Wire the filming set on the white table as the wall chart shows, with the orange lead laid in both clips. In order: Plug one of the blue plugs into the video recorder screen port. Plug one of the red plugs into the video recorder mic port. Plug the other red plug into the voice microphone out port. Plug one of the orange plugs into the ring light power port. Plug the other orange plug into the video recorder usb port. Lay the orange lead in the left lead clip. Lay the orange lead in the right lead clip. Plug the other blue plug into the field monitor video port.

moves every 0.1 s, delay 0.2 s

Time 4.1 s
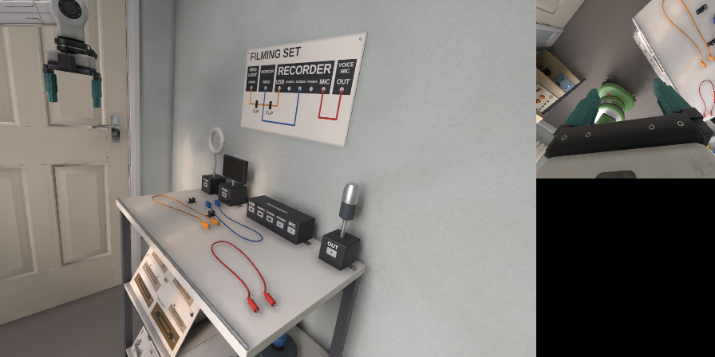C515 R365511433497600504596502527094e301475386

hold
B502503497
B507512491
B514523483
B520533475
B526541468
B530547463
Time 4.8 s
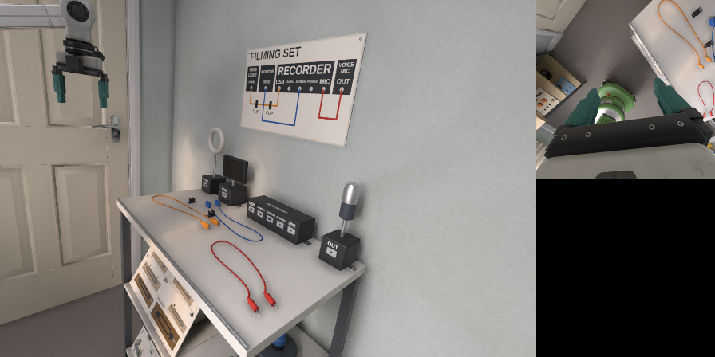C515 R369511441497600504598502522094e302475398

B532550461
B533551460
B531549462
R500500500 B528544466
B523537471
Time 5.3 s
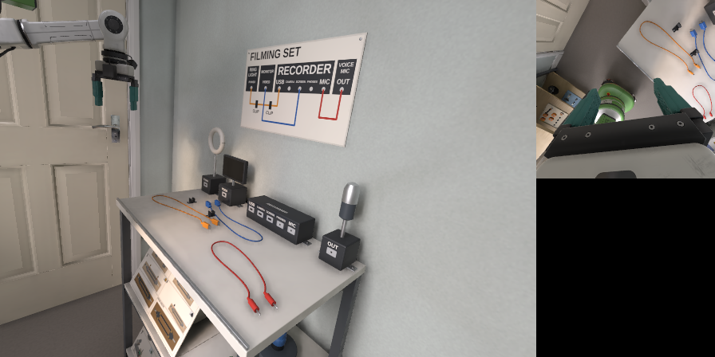C515 R382512463498600504600502508094e310475430

B517528479
B510517487
hold
hold
hold
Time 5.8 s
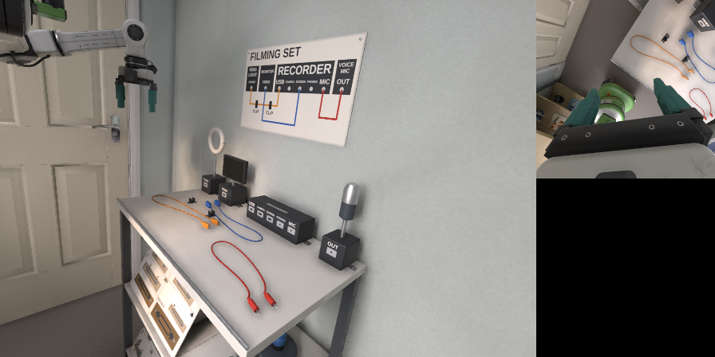C515 R389512472498600505600502501094e315475444

hold
hold
R516514498499496500460e510500508 B500500500
R532529497498492500460e522507516
R540536497498490500460e528510519
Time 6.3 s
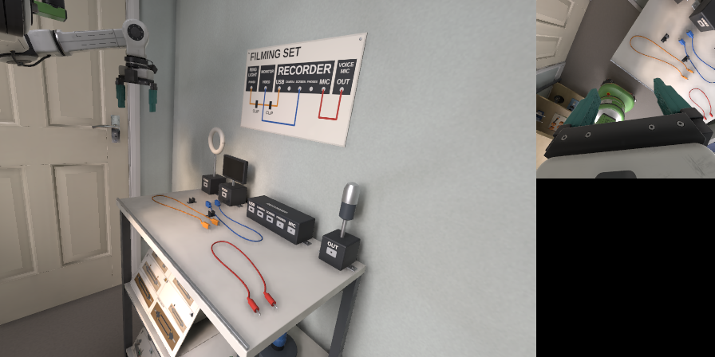C515 R391513472498600504600502503094e316475446

R539534496499489499460e529512517
R539534497499490499460
R539535497499490499460
R537534497501490500460
R536532498503491500468
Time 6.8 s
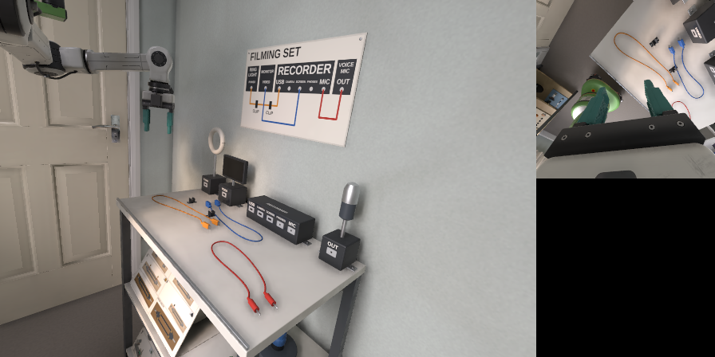C515 R412532471498600501598501521055e332483454

R535531499505491501500
R533530499506491502500
R532528499508492503500
R530527500511492503500
R529526500513492504500e540504507
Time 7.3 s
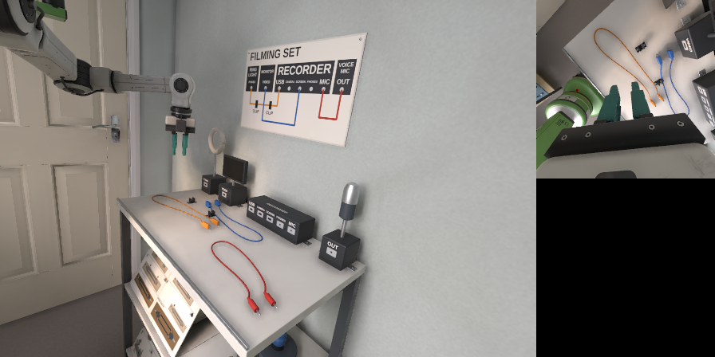C515 R430549470494599509593502537023e351492459

R527525501514492506500
R527524502515493507500
R526524501515493508500
R525523501515493509500
R525522501515493509500
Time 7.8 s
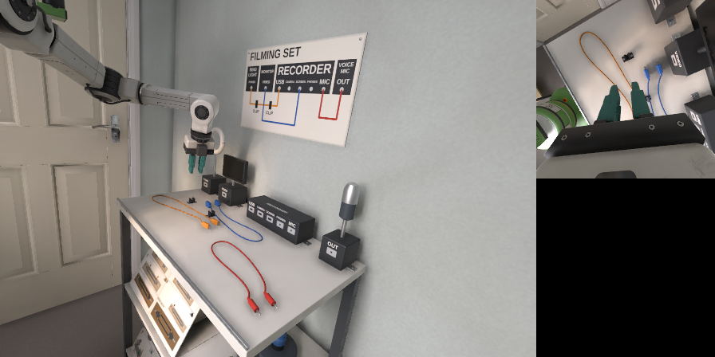C515 R444563471481593532586501550023e374495461

R525522500514493509500
R524522500514493509500
R522520500513494509500
R520517499511495508500
R514511500508496506500
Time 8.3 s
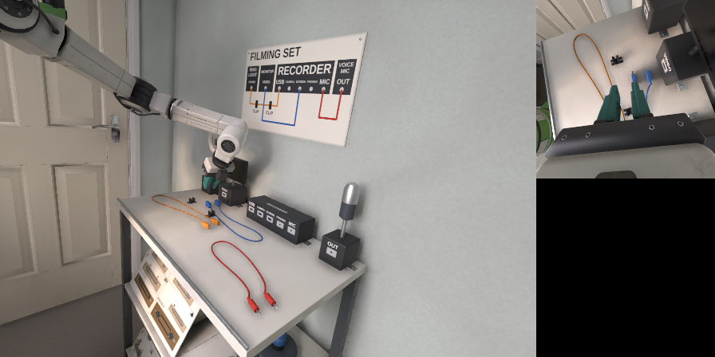C515 R457574471461577550579500561023e403500454

R508506500505498503500
R503503500
hold
R500500500500500500500
hold
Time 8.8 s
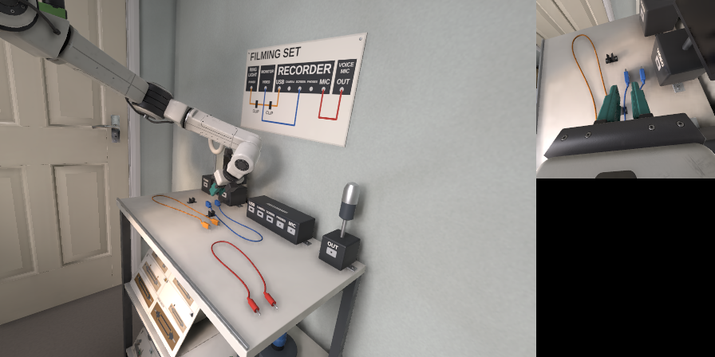C515 R461578471455571554577500564023e413502449

hold
R494508514504500495500
R489516529508501491500
R486521536510501488500
R488520532509502489500
R492516520506501493500
R498511508
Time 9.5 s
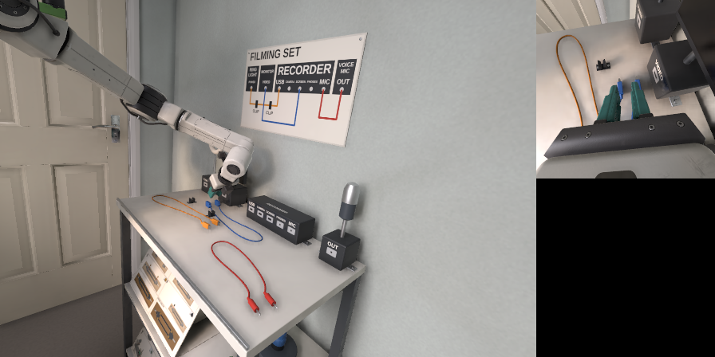C515 R457585482464569562576483563023e403506451

R500507501
R499504499
R497503497497500502500
R494502495494500506500e503497500
R492503493491500510500e507498498
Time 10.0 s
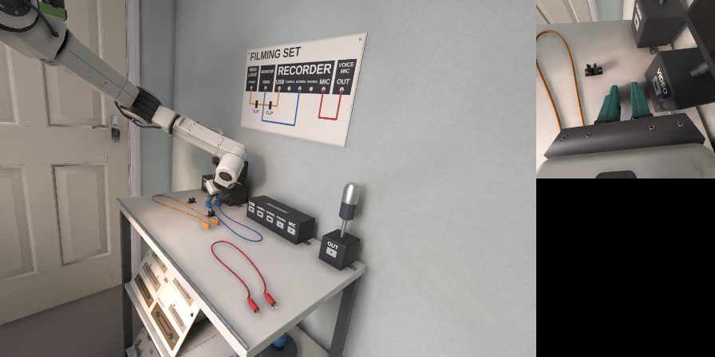C515 R456589486467568565576478561022e403507451

R491505492489500512500e511500496
R493506494490500512500
R495506496492500510500
R496506497493500508500
R497506497493500508500
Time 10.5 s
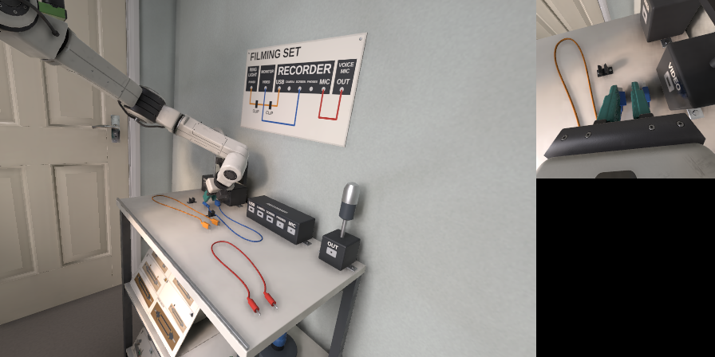C515 R452590483454570554578502563023e408506449

R497505497492500509500
R497505497492500508500
R498504498495500505500
hold
hold
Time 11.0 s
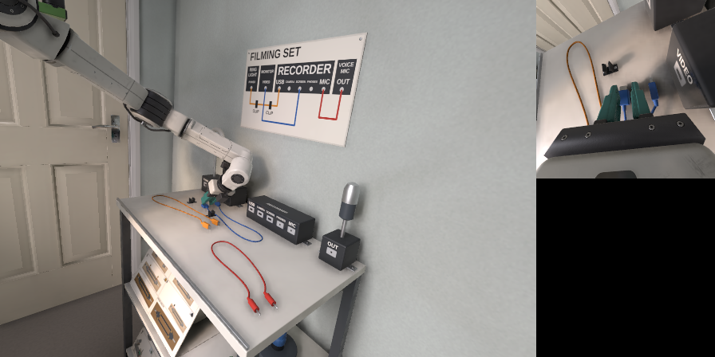C515 R451593482443569545576522562023e414508444

R499501500
hold
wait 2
R500500499497502504500
R501498499495504507500
R501498496496505506500
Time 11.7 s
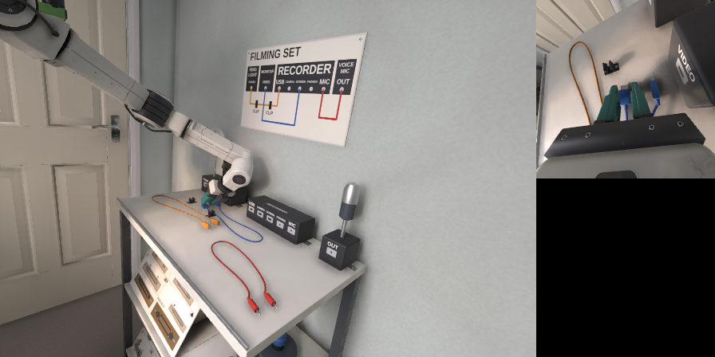C515 R451593482443569544576524561023e415508444

R499498494497505503500
R498500494
R498500496500501499500
R499501497503500496500
R500501499505500493500
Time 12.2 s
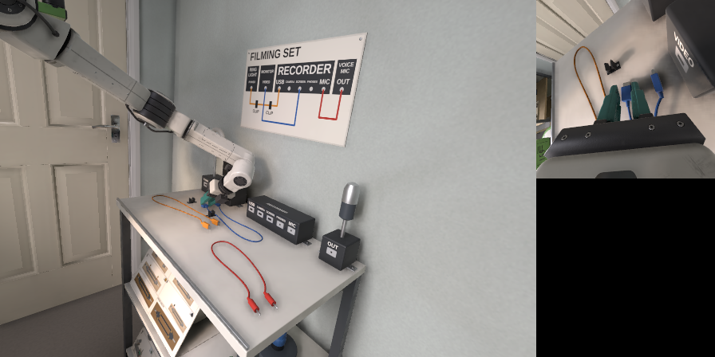C515 R450593479441567545578533554023e415508444

R499502500506500492500
R499502500506500492500
R499502499507500491500
R499502499507500490500
R499502499507500490500
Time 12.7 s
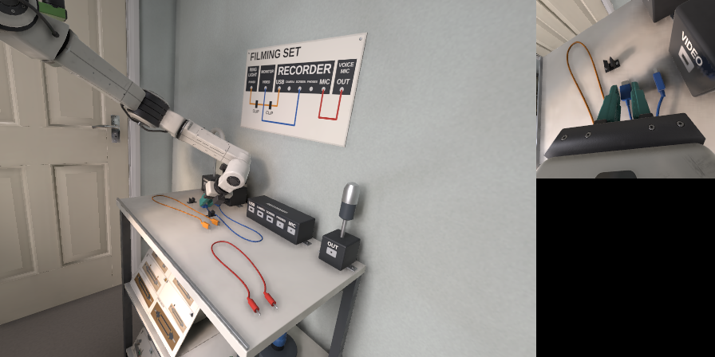C515 R450593479450570551581517556023e408509447

R499502500506500491500e489498506
R500501500504500495500
hold
hold
hold
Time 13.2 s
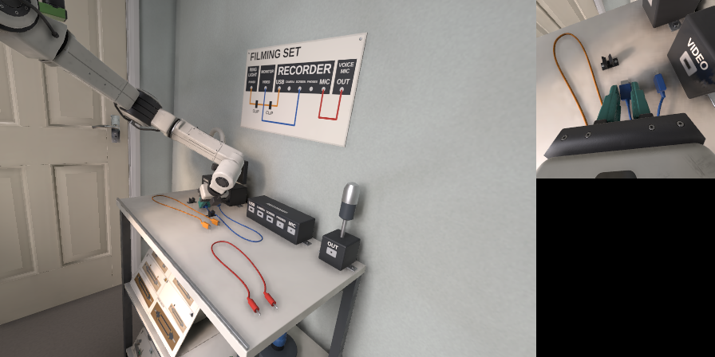C515 R450594479459570558582500557023e403509450

R500500499500500500477
hold
hold
hold
hold
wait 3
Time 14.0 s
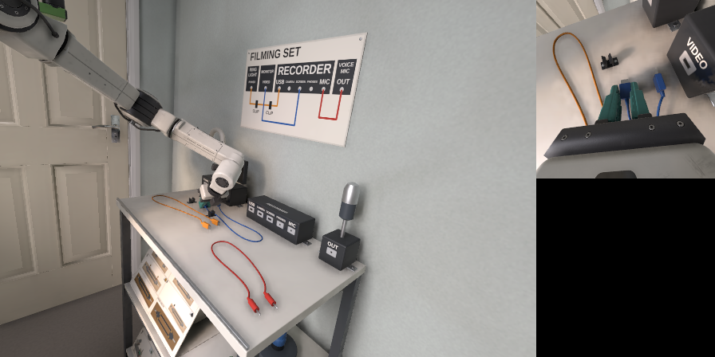C515 R450594478459570558582500557020e403509450

R500485500
R500471500
R500465500
R502468499500501500500
R507473494500506500500
R512479490500510500500
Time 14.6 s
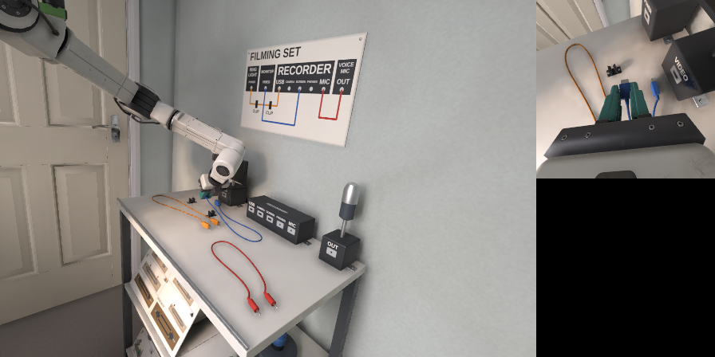C515 R450582478460571559583500556020e400502454

R518486485500515500500
R522491482500518500500
R524492480500519500500
R524493480500519500500
R524494479500520500500
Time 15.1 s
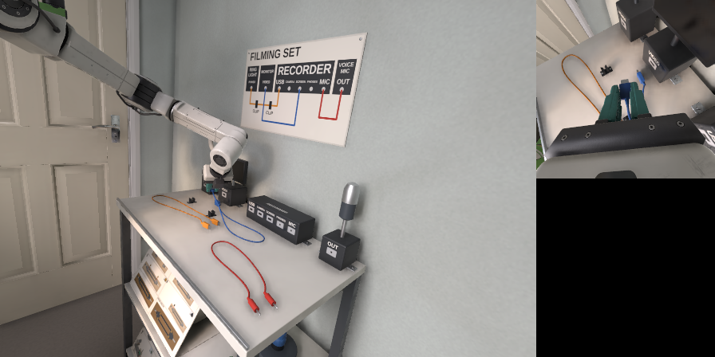C515 R460574470477571567595500532020e402497455

R524495479500520500500
R524497479500519500500e511490499
R525499479500519500500
R525500479500520500500
R524502478500520500500
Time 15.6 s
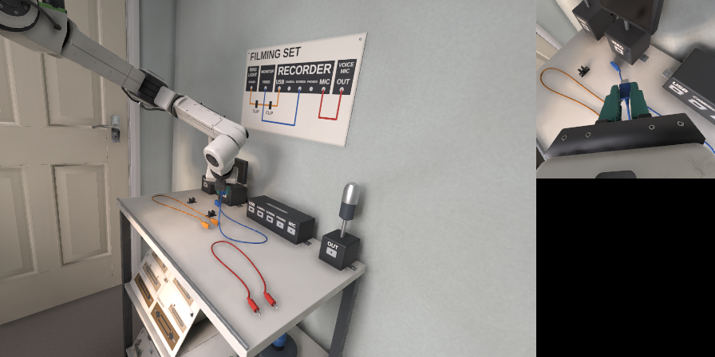C515 R473572459502570571600500497020e408492455

R524504478500520500500
R524506478500520500500
R524508477499520499500
R524509477499519499500
R524511477500519500500
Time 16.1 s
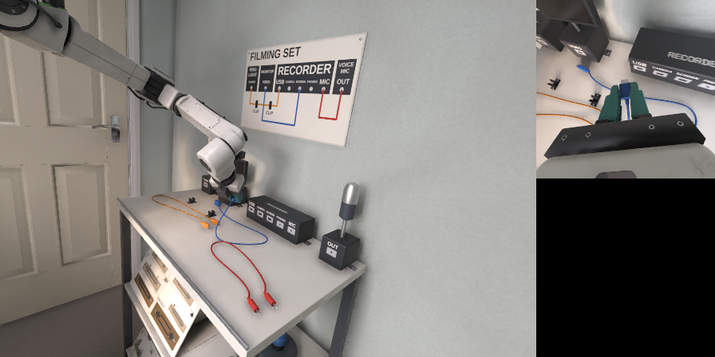C515 R485575448527570565592500461020e412491453

R524511477500520500500
R523511479500519500500
R522511482500517500500
R521510489500513499500
R519509497500509499500
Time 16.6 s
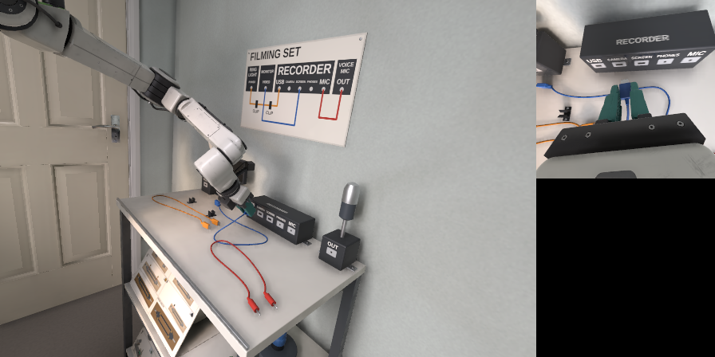C515 R498581436547570553574501433020e418492450

R516509506499505500500
R514508510
R510505508
R505502504
R502500502
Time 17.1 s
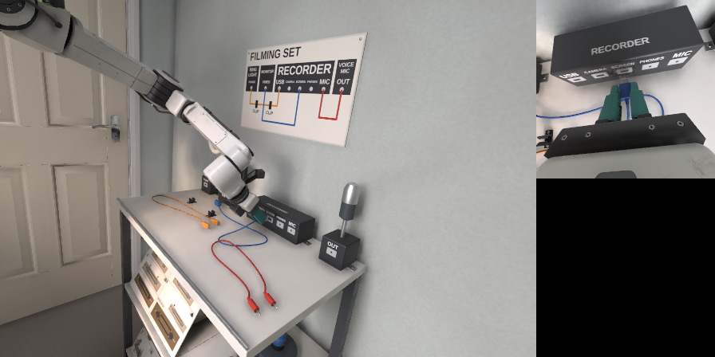C515 R506586438552571548568500427020e420494448

hold
hold
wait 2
R503500502
R506500504501500500500
R507499505
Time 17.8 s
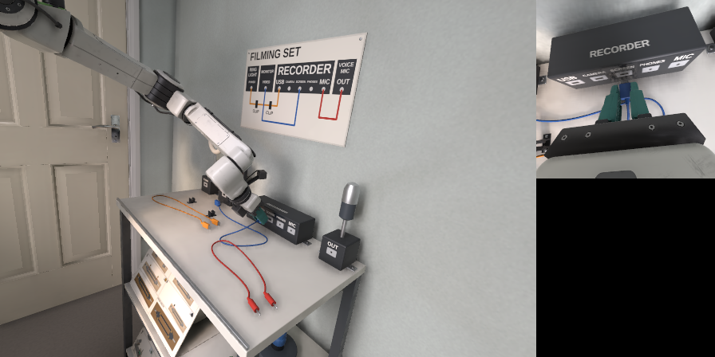C515 R507586439552571548568500427020e421494447

R507499506
R507499506
R507500507
R509500508e505497498
R510500509
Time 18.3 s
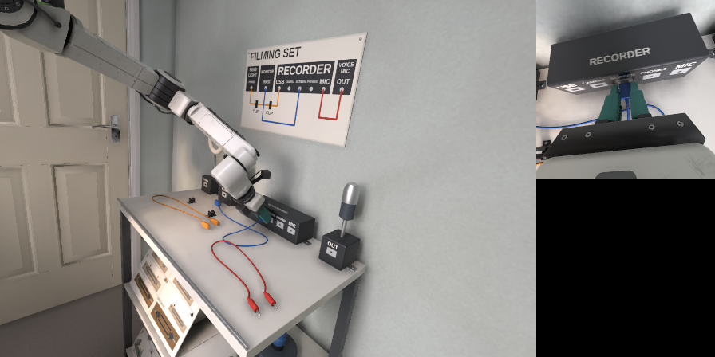C515 R510586441551571548568501427020e422493447

R510500509
hold
hold
hold
R504499504
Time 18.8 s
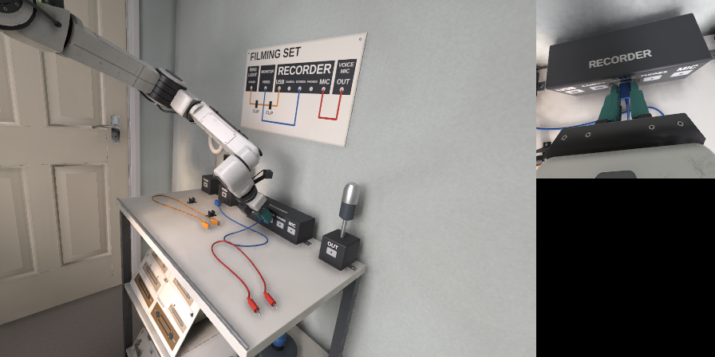C515 R510586442551572548568501427020e423493446

R500499500501501498513
hold
R500499500
hold
hold
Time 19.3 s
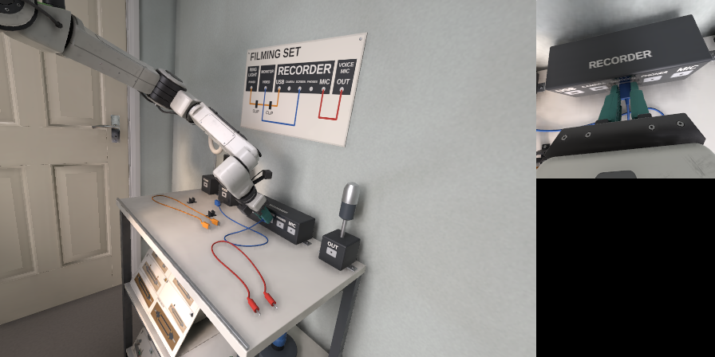C515 R511586442552571548568500427026e423493446

hold
hold
hold
R496486496
R493473492499499501495
R493472489497498503500
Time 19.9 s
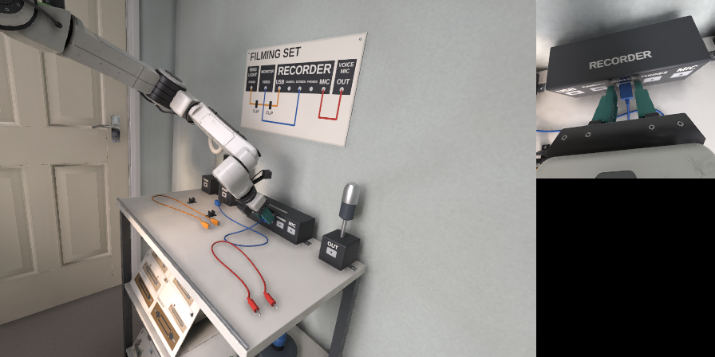C515 R510584441552570548568500426033e422492447

R494483487495496506500
R495493486492494509500
R497499483489492510500
R497501483487491511500
R497502481487491511500
